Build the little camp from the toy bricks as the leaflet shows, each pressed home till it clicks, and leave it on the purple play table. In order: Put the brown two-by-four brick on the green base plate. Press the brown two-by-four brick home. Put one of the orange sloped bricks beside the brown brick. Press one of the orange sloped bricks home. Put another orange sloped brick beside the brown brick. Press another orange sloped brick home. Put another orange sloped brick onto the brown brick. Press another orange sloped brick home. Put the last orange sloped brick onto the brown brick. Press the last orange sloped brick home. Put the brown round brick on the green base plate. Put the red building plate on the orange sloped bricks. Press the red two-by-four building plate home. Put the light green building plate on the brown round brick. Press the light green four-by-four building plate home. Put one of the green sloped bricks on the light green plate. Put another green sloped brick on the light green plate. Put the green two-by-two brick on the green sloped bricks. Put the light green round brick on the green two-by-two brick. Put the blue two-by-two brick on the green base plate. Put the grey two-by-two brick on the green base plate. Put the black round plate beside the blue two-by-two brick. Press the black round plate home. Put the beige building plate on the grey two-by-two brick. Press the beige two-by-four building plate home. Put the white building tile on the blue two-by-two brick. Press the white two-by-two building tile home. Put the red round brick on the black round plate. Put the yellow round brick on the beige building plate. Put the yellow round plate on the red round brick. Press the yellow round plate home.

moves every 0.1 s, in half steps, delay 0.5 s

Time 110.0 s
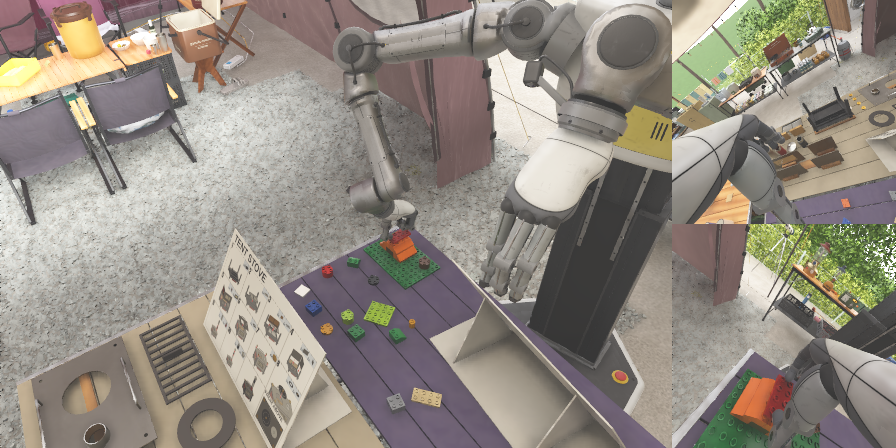C542 R525748511501600501585499553029t515519622i517580623m507548569r489545562e504627544 L544609356500600500568500573104t509510633i525388635m507387635r489387631e641586339

R499508498
R504504499
R507500502
R506500504
R501500508
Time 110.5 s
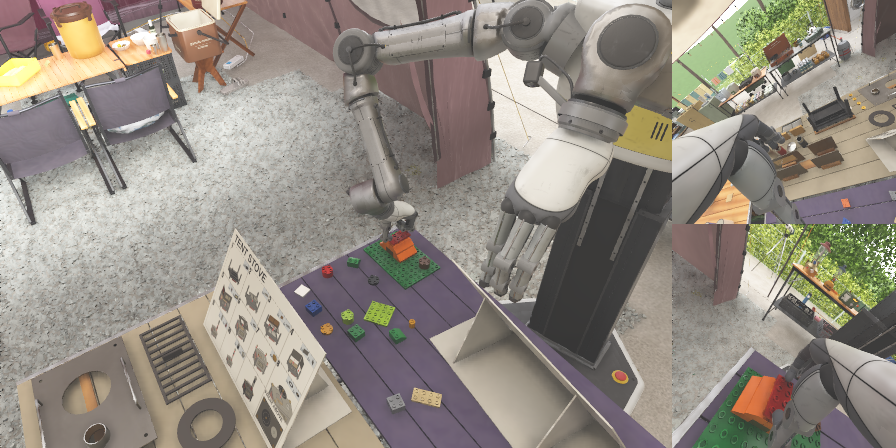C542 R525749511501600501585499553029t515519622i517580623m507548569r489545562e504628544 L544609356500600500568500573104t509510633i525388635m507387635r489387631e641586339

R496498506
R494498500
R498498494
R504500492
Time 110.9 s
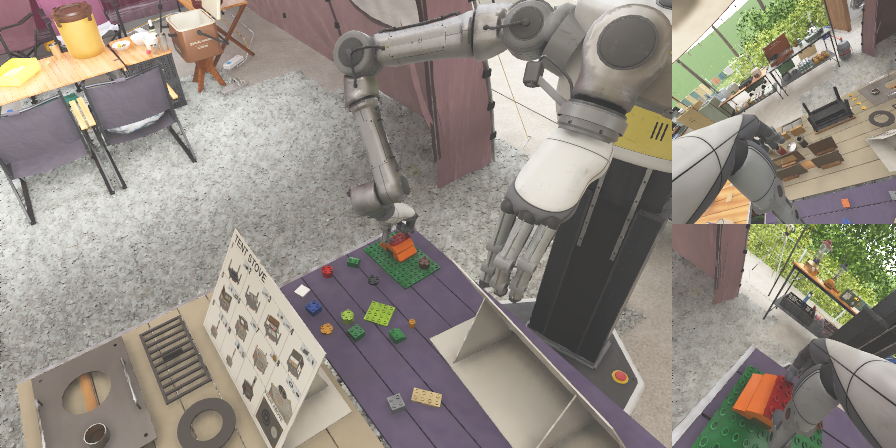C542 R525750510500600500585500553029t515519622i517580623m507548569r489545562e504629543 L544610356500600500568500573104t509510633i525388635m507387635r489387631e641586339

R505500496
R505498502
hold
hold
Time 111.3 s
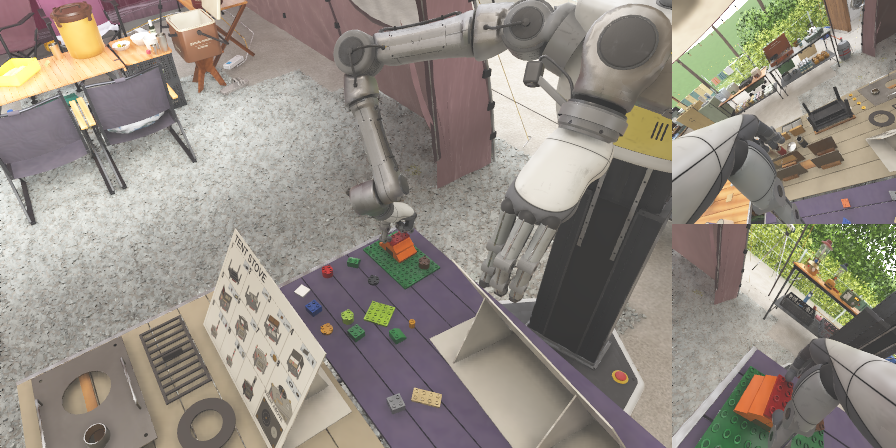C542 R524750511500600500585500553029t515519622i517580623m507548569r489545562e504629544 L544610356500600500568500573104t509510633i525388635m507387635r489387631e641586339

hold
hold
R503498501500498500500t501504499i500497500r500501500
Rt500501500i500499500
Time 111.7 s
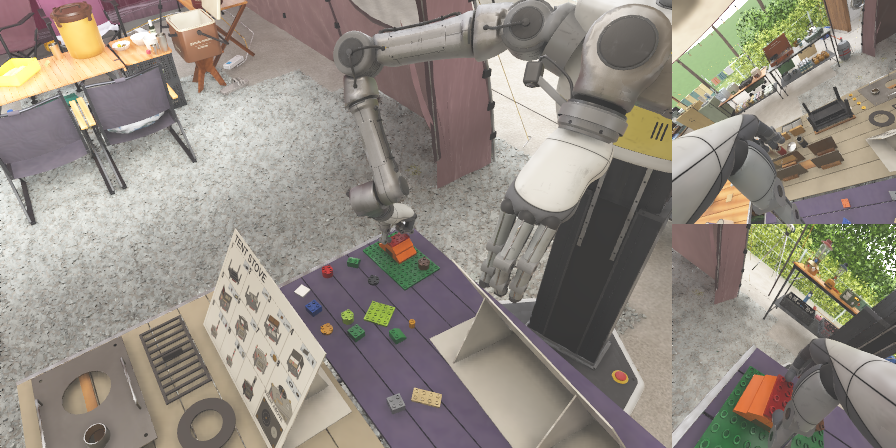C542 R524750510500600500585500553029t515519622i517580623m507548569r489545562e504629543 L544610356500600500568500573104t509510633i525388635m507387635r489387631e641586339

Rt500499500i500501500r500499500
R502496499i500500499r500499500
R502488499i500501500
R504478501t500498502i500503501m500500502r500500501
R517480511t499496504i500505503m500499504r500499503
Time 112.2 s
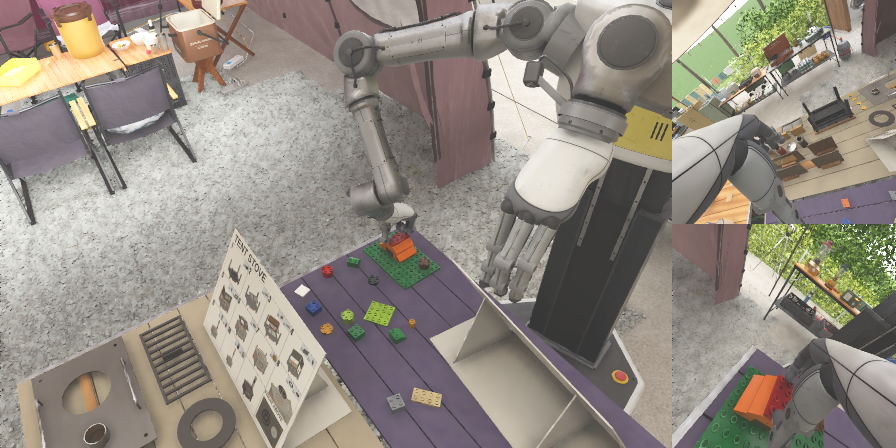C542 R524750511500600500584500554029t515519622i517580624m507548569r489545562e504629543 L544610356500600500568500573104t509510633i525388635m507387635r489387631e641586339

R531488521501500497500t498494507i499507507m500499506r500499506
R537498527502500495500t499496504i500506505m500500506r500499506
R536502525t499497502m500500506r500500505
R524508515r500500503
R510512505t500500499
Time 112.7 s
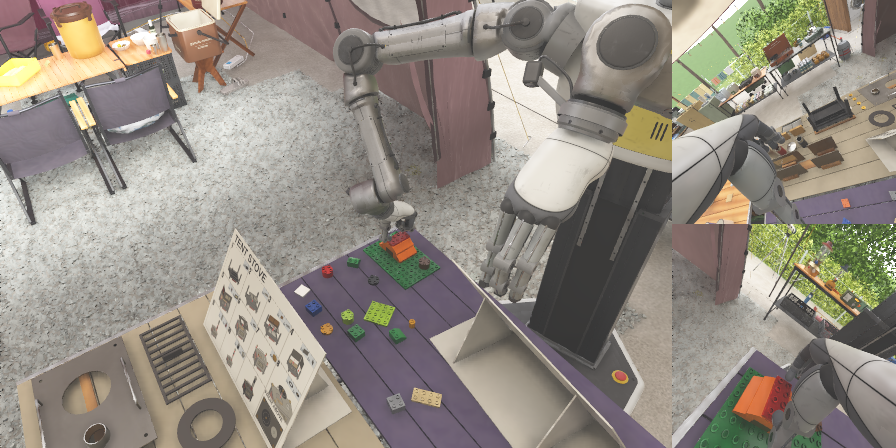C542 R524748511500600500584500554031t514518623i517582624m507548570r489545562e504627544 L544610356500600500568500573104t509510633i525388635m507387635r489387631e641586339

R503514501502500499500t500500499m500500501r500500501
R503514501
R503520501t500500501
R503524503
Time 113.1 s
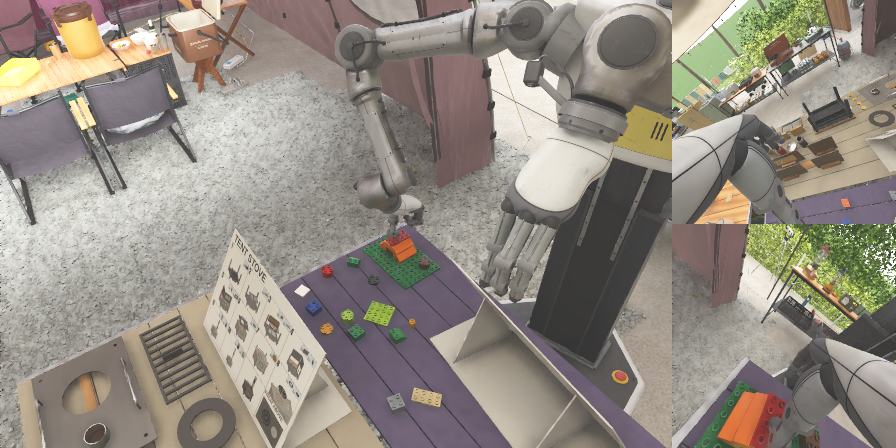C542 R531747516502600501584498554040t513513629i516589630m507547578r489543569e505627547 L545609356500600500568500573104t509510633i525388635m507387635r489387631e641586339

R503526503t500499502
R503530503
Rt499497503
Rt499496504
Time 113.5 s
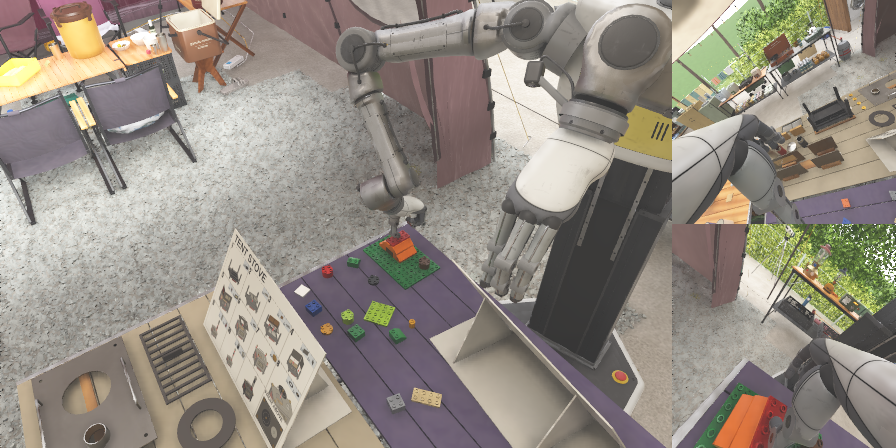C542 R532749516502600501584498554039t513513627i517589630m507547580r489543571e506628547 L545609355500600500568500573104t509510633i525388635m507387635r489387631e641586339

R503528503t499496504
hold
R503526503
R503510503t499497504
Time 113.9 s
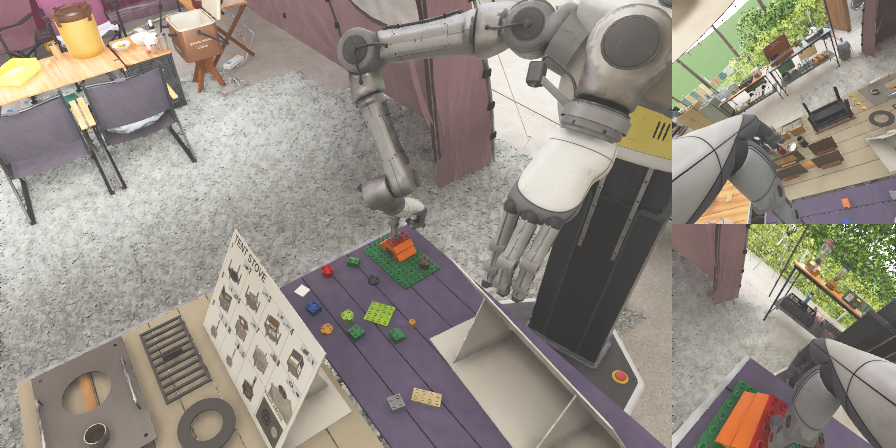C542 R531750516499600500584501554037t513515626i517589630m507547580r489543571e506629548 L545609355500600500568500573104t509510633i525388635m507387635r489387631e641586339

R503490503
R500474500
R497460491504498494500t500499500
R490460459501492497500e485486469
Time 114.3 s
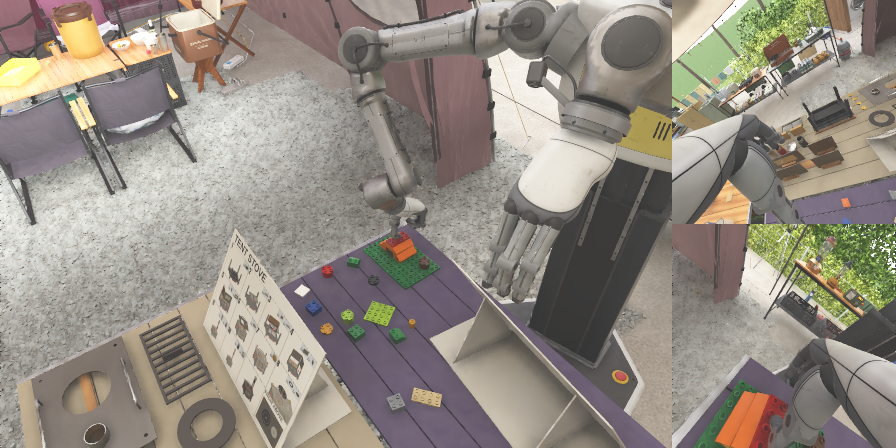C542 R532750516498600499584502553038t513514626i517589630m507547580r489543571e506629548 L545610355500600500568500573104t509510633i525388635m506387635r489387631e640586339

R481472428502484499500t501502497i500498498
R472486406502480499500t500502500i500497500
R470498400502480499500t500507499i500493499m500500498r500500498
R468504401500480500500t500501498i499500500m500500501r500500501
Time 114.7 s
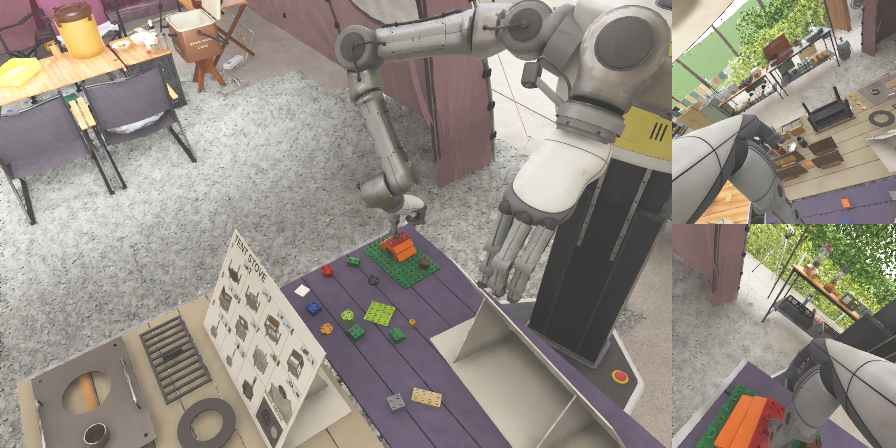C542 R531747516501600501584498554041t513511630i517589630m507547580r489543571e506627548 L544610356501600500568500573104t509510633i525388635m507387635r489387631e640586339

R470508402500478500500t500504499i500496499m500500499r500500499
R472508402500478500500t500508499i501492498m500500497r500500497
R473508399501478502500t500498499i500502499m500500501r500500501e497530399
R471508400499474503500r500500502e502528396
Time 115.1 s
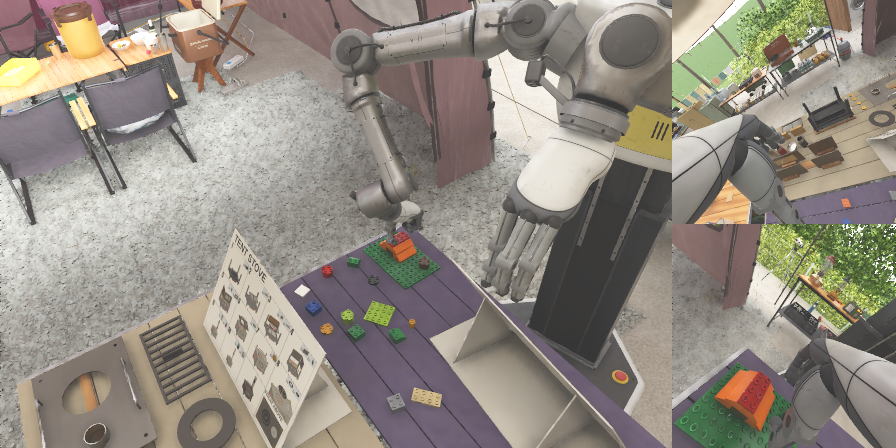C542 R527742503502600502579497562038t513513628i517588629m507547580r489543571e502627539 L545609355500600500568500573104t509510633i525388635m507387635r489387631e641586339

R470510400499472503500e509528399
R471510404499472503500e514528402
R473510410499472503500e519528402
R477508428499476503500e519520421
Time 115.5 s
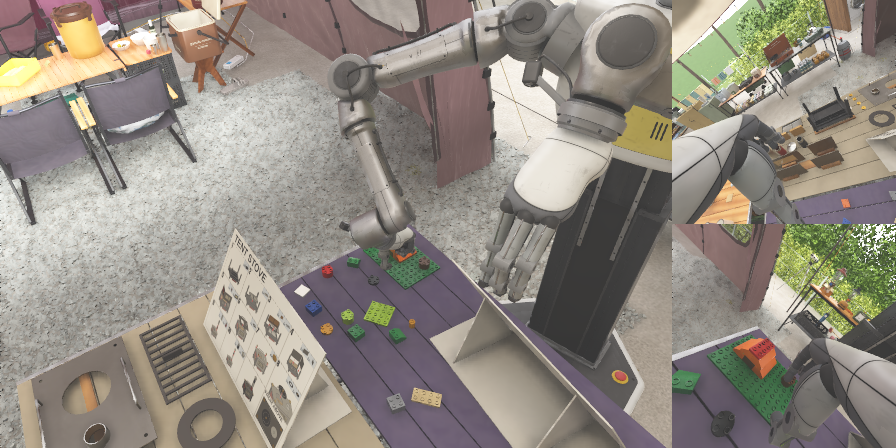C542 R519744480503600502567496574026t514521627i517579627m507547578r489543569e500634522 L544609356500600500568500573104t509510633i525388635m507387635r489387631e641586339

R484506448498482501500
R493502475
hold
R502498499501500502500
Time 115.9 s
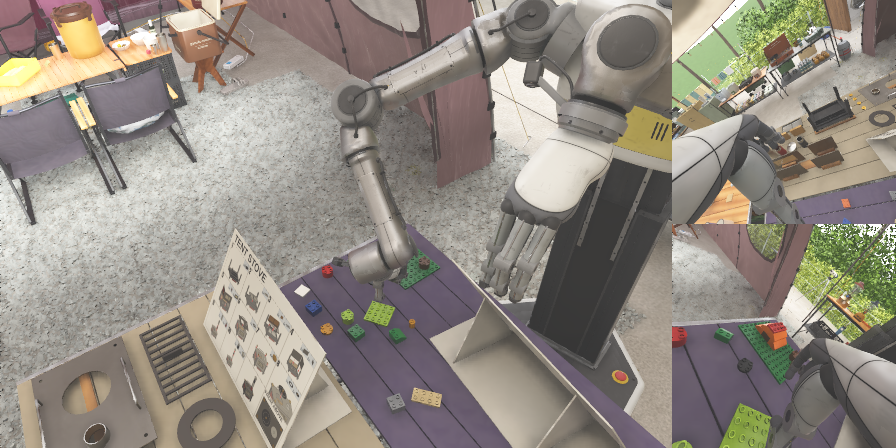C542 R512747459502600503551497586036t513514626i516587627m507547581r489543571e501640501 L544610355500600500568500573104t509510633i525388635m507387635r489387631e641586339

hold
hold
hold
hold
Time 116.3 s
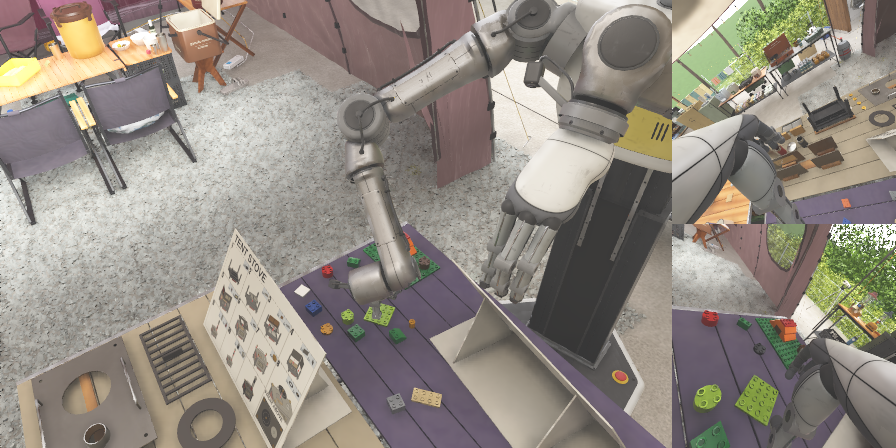C542 R509748449502600502541497591036t513514626i516587627m507547581r489543571e504642489 L545610355500600500568500573104t509510633i525388635m507387635r489387631e641586339

R501500504
hold
hold
hold
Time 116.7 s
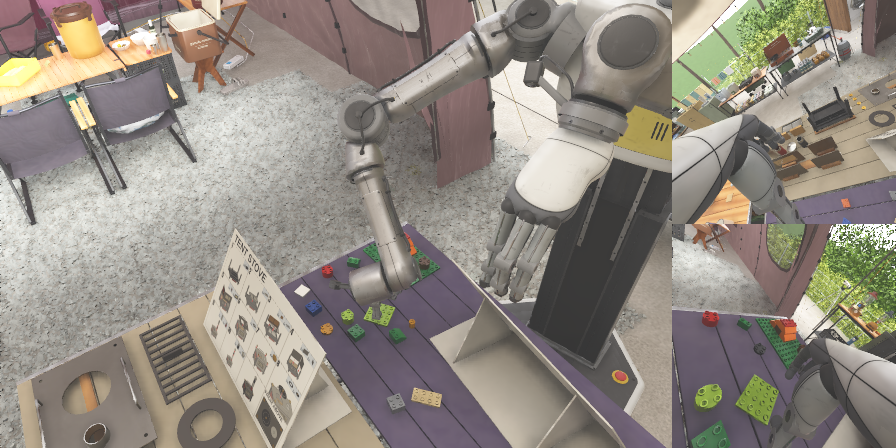C542 R509748449501600503541497591036t513514626i516587627m507547581r489543571e504643489 L545609355500600500568500573104t509510633i525388635m507387635r489387631e641586339

R498514511498500501500t500503499i500498500
R492532520496498501500t501506498i501495499m500500497r500500498
R491542524t501502497i500497497m500500499r500499500
R494542519498500501500t500501500i500499500r500500499
R495538510t500503500i500498500m500500497r500501497
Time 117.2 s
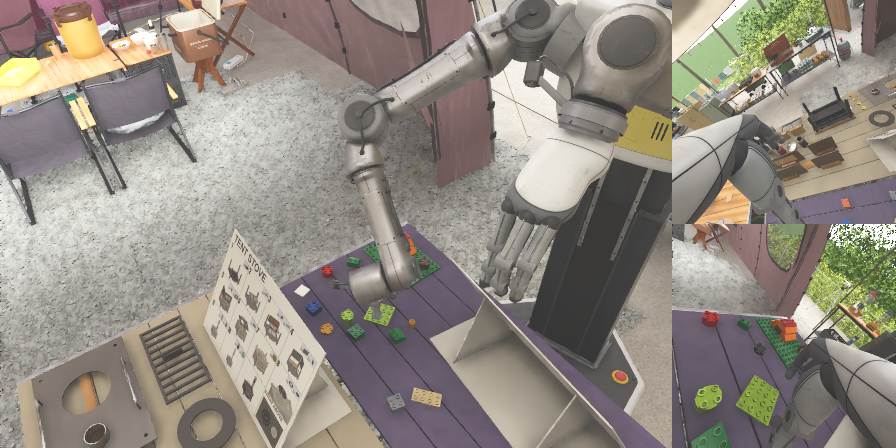C542 R509748450501600503541497591036t513514626i516587627m507547581r489543571e504643489 L545609356500600500568500573104t509510633i525388635m507387635r489387631e641586339

R499532504t500498501i500501499m500500501r500500501
R504524501t499499500i500500499r500500502
R504518499t500502500i501497499m500499500r499500500
R502510499t500500498i500501499m500500501r500500501
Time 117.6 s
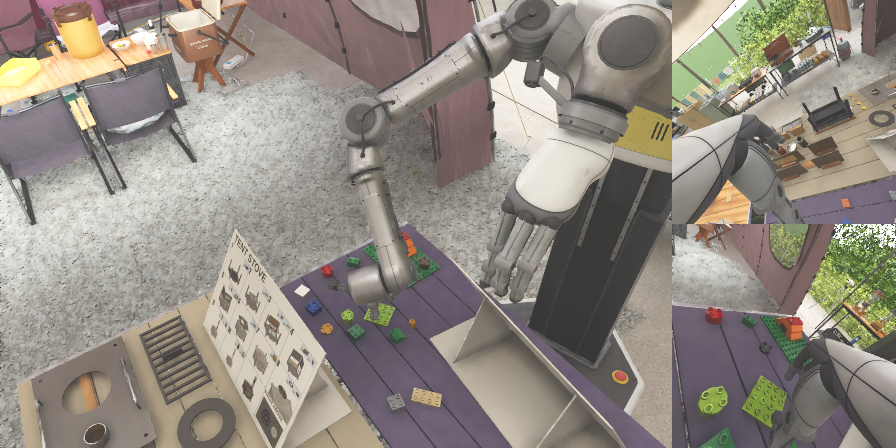C542 R507754453501600501541498591030t514519624i517583626m507547579r489543570e505646491 L545609356500600500568500573104t509510633i525388635m507387635r489387631e641586339

Rt500499499r500500501
hold
Rt500499500
Ri499502501
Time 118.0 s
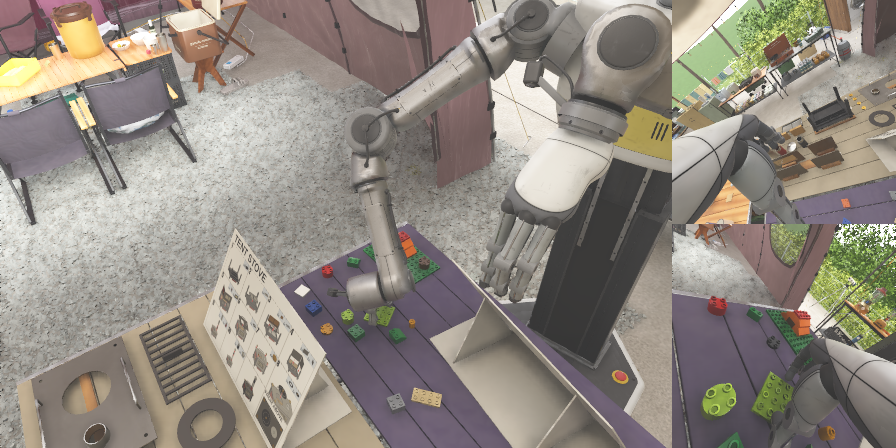C542 R507761454501600501541498591031t514518625i516583625m507547579r489543571e508651490 L544610355500600500568500573104t509510633i525388635m507387635r489387631e641586339

R503498503t500499501
Rt500501500i500499500
R503498501t501505499i501495499
R503498501500498500500
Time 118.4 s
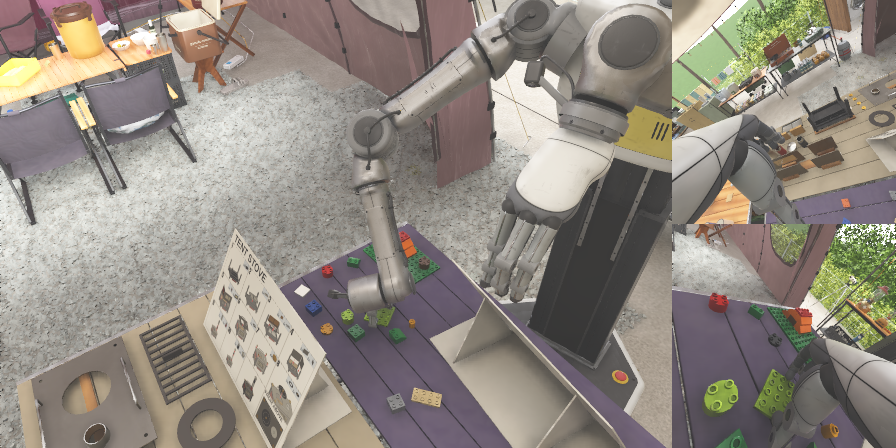C542 R507763454501600501541499591031t514518623i517583624m507547580r489544572e509652489 L545610355500600500568500573104t509510633i525388635m507387635r489387631e641586339

Rt500501500i500499500
Rt500503500i500497499m500500498r500500498
Rt500505499i500496498m500500496r500500497
Rt500505499i501495499r500500497
Rt500505499m500500497r500500497
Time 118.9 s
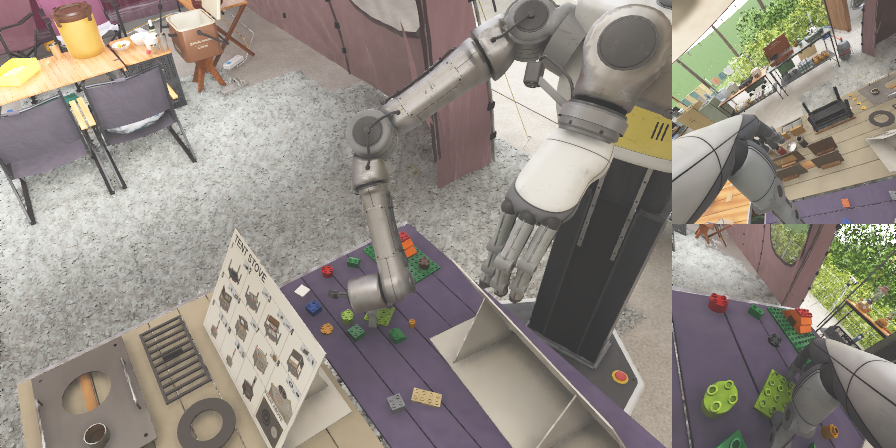C542 R507762454501600501541499591030t514519623i516583624m507547580r489544572e508652489 L544610355500600500568500573104t509510633i525388635m507387635r489387631e641586339

Rt500505499m500500497r500500497
Rt500505499m500500497r500500497
Rt500505499m500500497r500501497
R503494501t500505499m500500497r500501497
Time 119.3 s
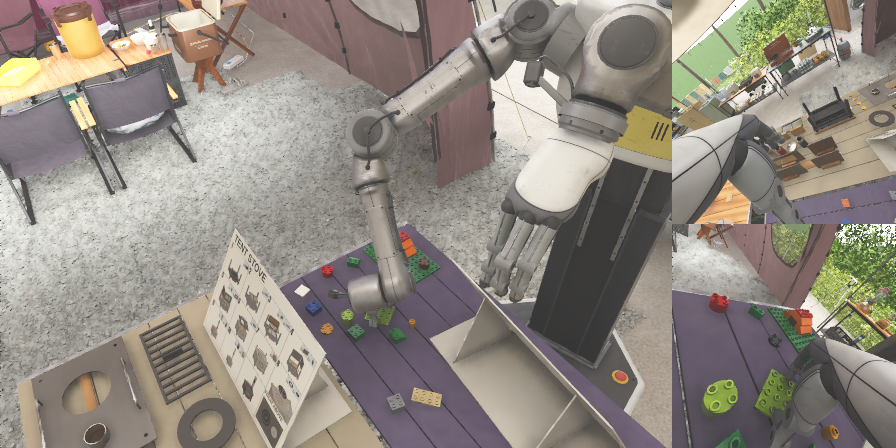C542 R507762454501600501540499592028t515520623i516581624m507547579r489544570e508652489 L545609355500600500568500573104t509510633i525388635m507387635r489387631e641586339

R503478503
R508458510498504501500t500505499m500501498r500501498
R526446531498514501500e471460540
R548446553500524500500
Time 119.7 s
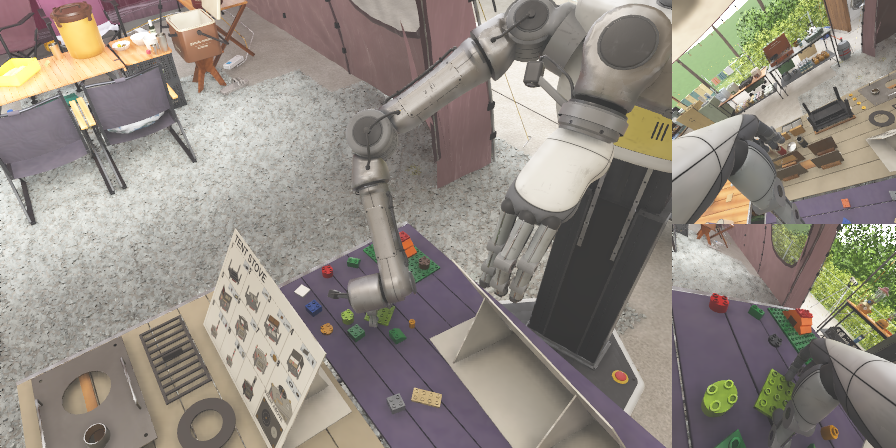C542 R507762454501600501540499592028t515520622i517581624m507547575r489544566e508652489 L545609355500600500568500573104t509510633i525388635m506387635r489387631e641586339

R562452569502532499500
R567460578502536499500
R569470582501536497500
R571480583499536498500
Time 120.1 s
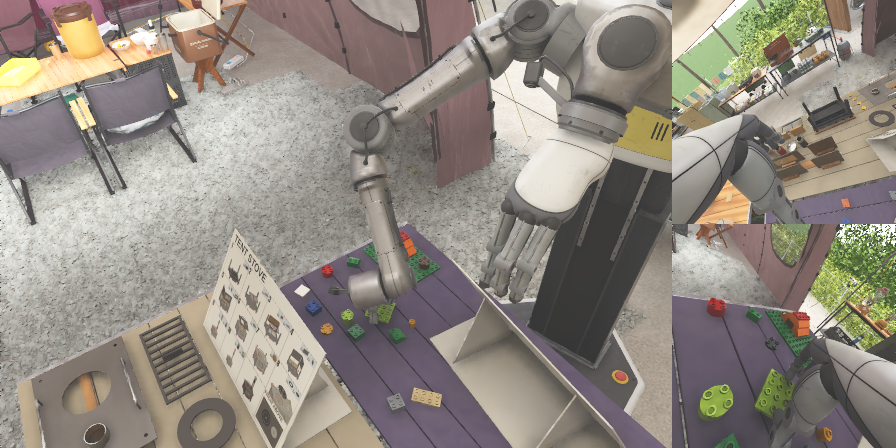C542 R507758455500600500541499591028t515520622i517581624m507547571r489545563e506649492 L544610355500600500568500573104t509510633i525388635m507387635r489387631e641586339

R572492585499536498500e502484580
R570502586501534497500
R562514576501530497500
R551524563500524500500
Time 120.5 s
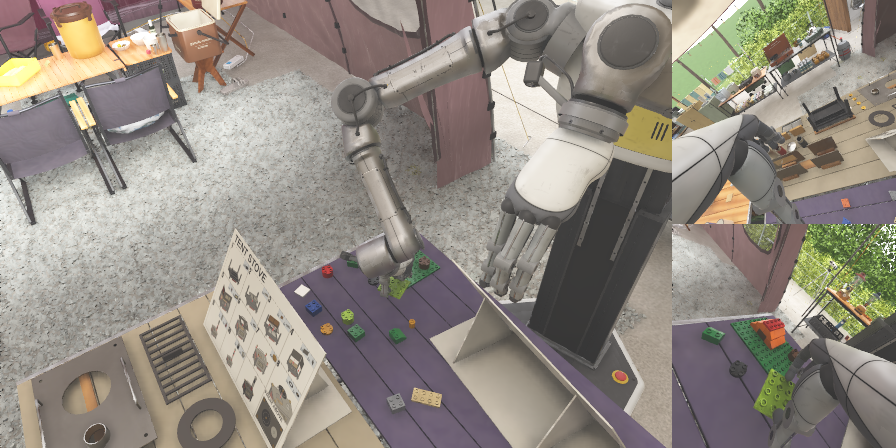C542 R519748468499600500559500581028t515520622i517581624m507548570r489545562e501640508 L545609356500600500568500573104t509510633i525388635m507387635r489387631e641586339

R533532539500516500500
R517530517
R505520502
hold
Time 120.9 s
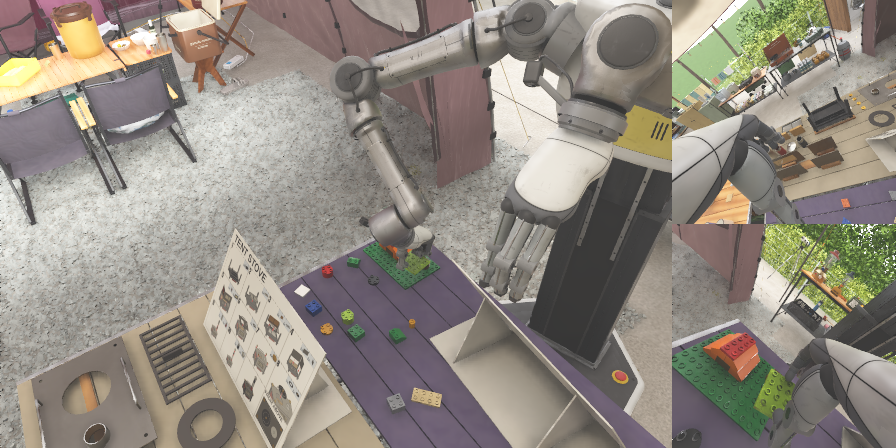C542 R532746483500600500575500566028t515520622i517581624m507548570r489545562e502636526 L544609356500600500568500573104t509510633i525388635m507387635r489387631e641586339

hold
R503496501
hold
R503498501
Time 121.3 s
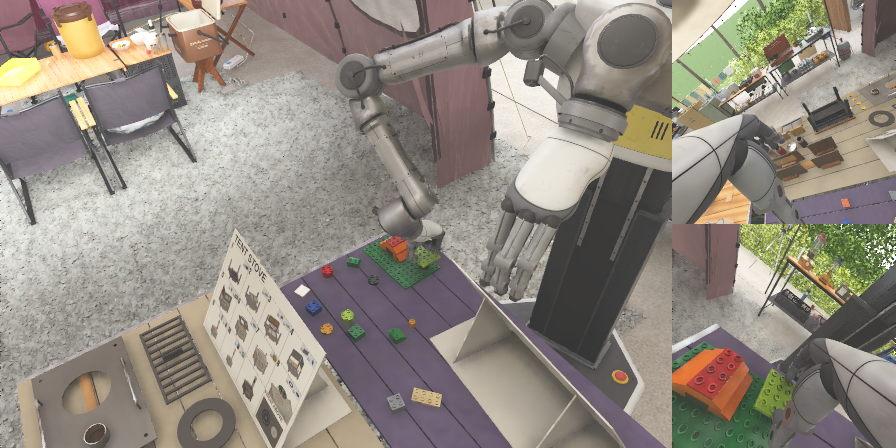C542 R540752494500600500585500553028t515520622i517581624m507548570r489545562e504639533 L545609356500600500568500573104t509510633i525388635m507387635r489387631e641586339

R502500499501500497500
R503502497501500496500
R502504495501500496500
R503506497
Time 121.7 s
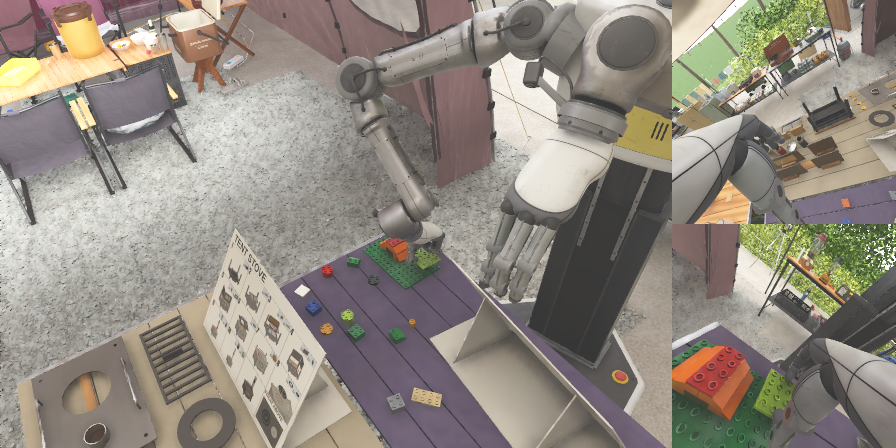C542 R541753493500600500584500554028t515520622i517581624m507548570r489545562e505640533 L544610356500600500568500573104t509510633i525388635m507387635r489387631e641586339

R503506497
R506504500
R508500504
R505500507
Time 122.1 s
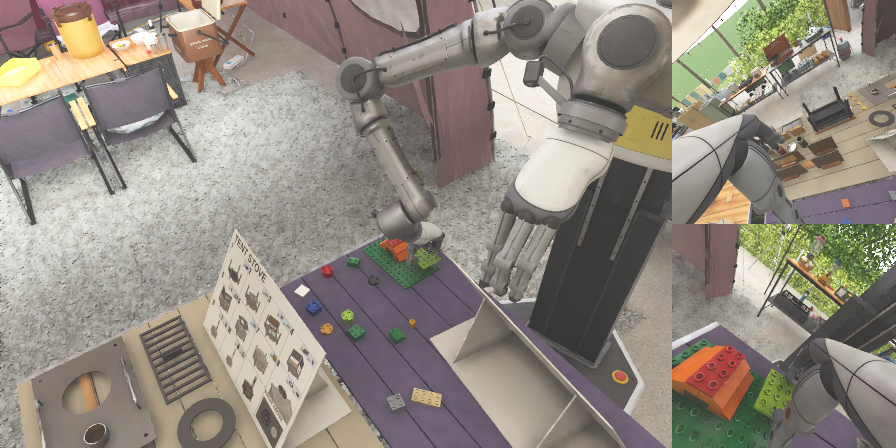C542 R541754493502600501584498554028t515520622i517581624m507548570r489545562e504640533 L544610356500600500568500573104t509510633i525388635m507387635r489387631e641586339

R498500507
R494500502
R495500498
R500500494
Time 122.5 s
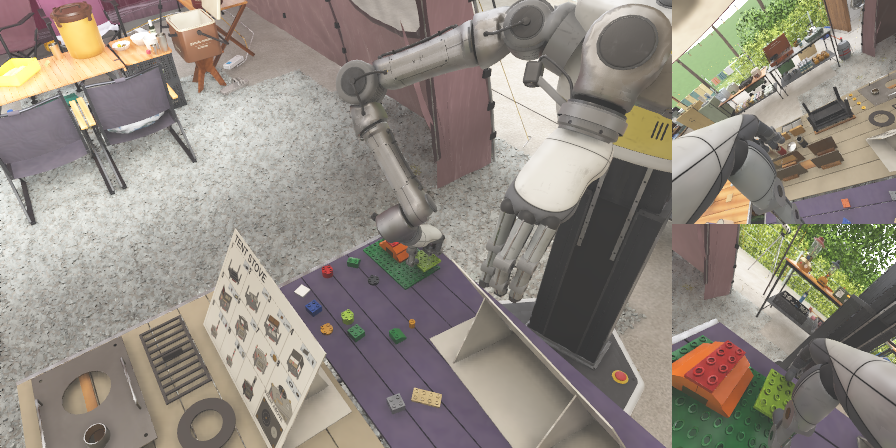C542 R541755493503600501584497554028t515520622i517581624m507548570r489545562e505642532 L544610356500600500568500573104t509510633i525388635m507387635r489387631e641586339

R504500494
R506500498
R505500502
hold
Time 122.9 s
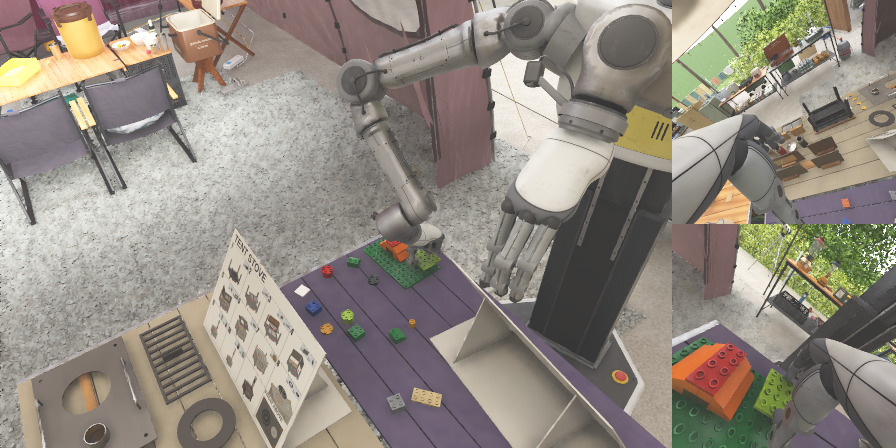C542 R541755494503600501584497554028t515520622i517581624m507548570r489545562e505641532 L545609356500600500568500573104t509510633i525388635m507387635r489387631e641586339

hold
hold
Rt500502500i500497499
Rt500500499i500499500
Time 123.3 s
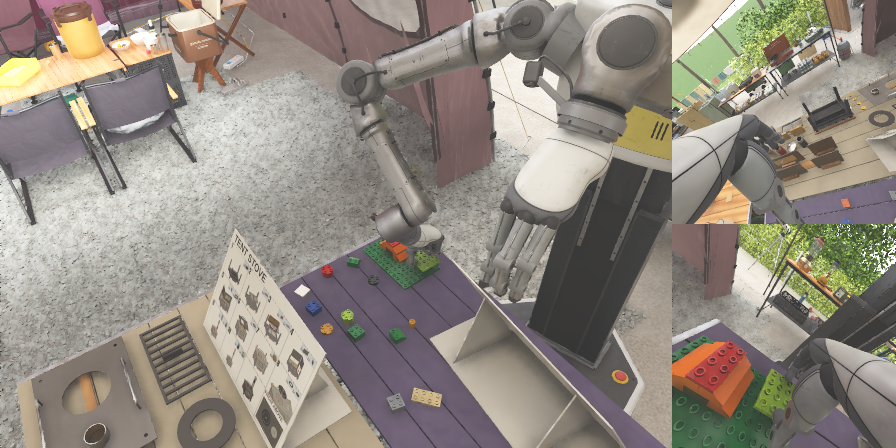C542 R541755493503600501584497554028t515520622i517581624m507548570r489545562e505642532 L544610356500600500568500573104t509510633i525388635m507387635r489387631e641586339

R502498499t500499500i500501500
R502496499
R502486499
R505476502t500499501i500502500m500500501r500500501
R517478511t499495505i500505504m500499505r500499505
R531488523t498493506i499507506m500499507r500499506
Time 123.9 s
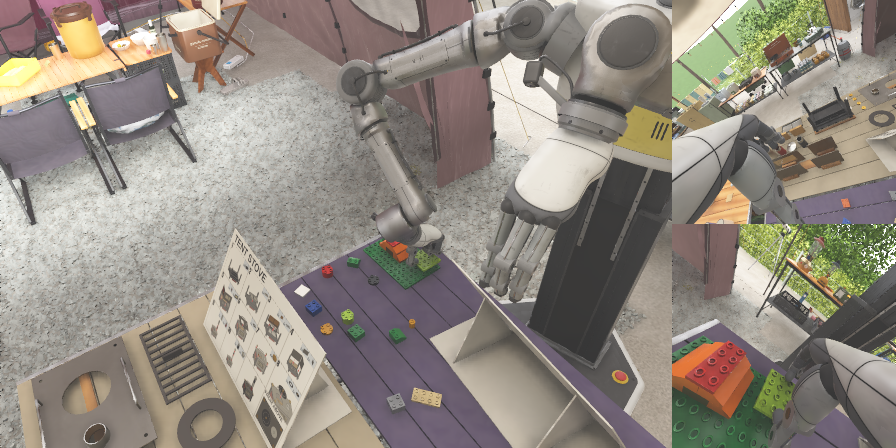C542 R541755493503600501584497554028t515520622i517581624m507548570r489545562e505642532 L544610356500600500568500573104t509510633i525388635m507387635r489387631e641586339

R540498529501500502500m500500506r500499506
R538504529t499497502i500502502m500500504r500499504
R525508517m500500503r500499503
R510510505t500500501
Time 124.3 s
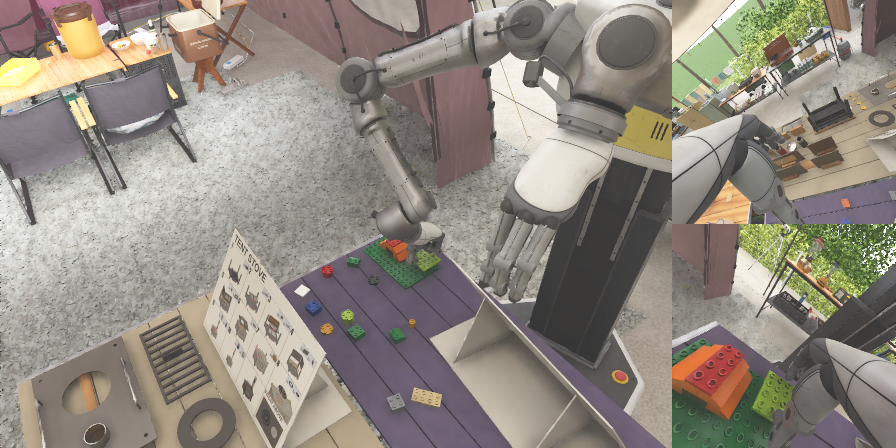C542 R541753493503600501584497554030t515519622i517582624m507548570r489545562e504640533 L544610356500600500568500573104t509510633i525388635m507387635r489387631e641586339

R503512501
R501514502
R503516501t500499500
R503518501502500499500t500499500
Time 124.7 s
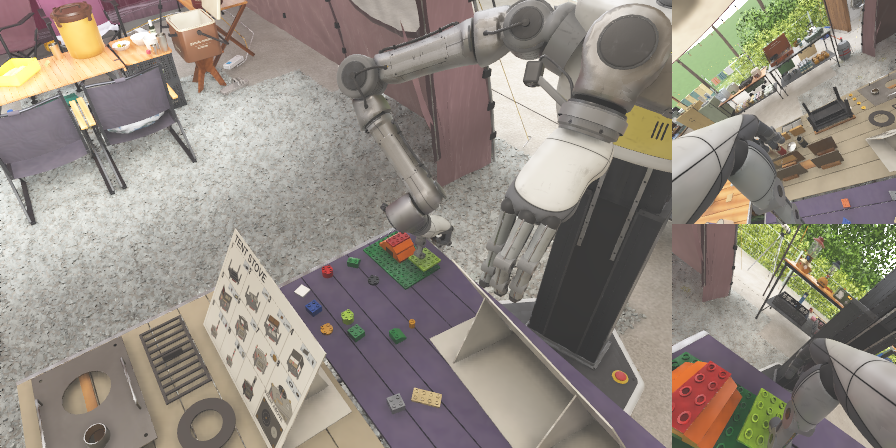C542 R547752498502600501584497554039t513513628i516589630m507547578r489544569e506640537 L545609356500600500568500573104t509510633i525388635m507387635r489387631e641586339

R503522501
R501526504
Rt499497502
Rt499496503
